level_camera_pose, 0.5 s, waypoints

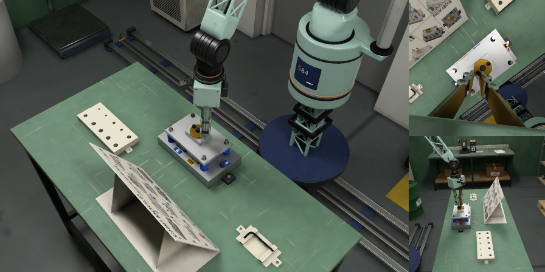R -8 1043 955, -5 100 0, 9 0 100, 18. Base. Camera 1198, -1 75 66, 100 1 0
R498761489495600500509500600018 B500500500

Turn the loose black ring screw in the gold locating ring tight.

R498761488500600500530500595001
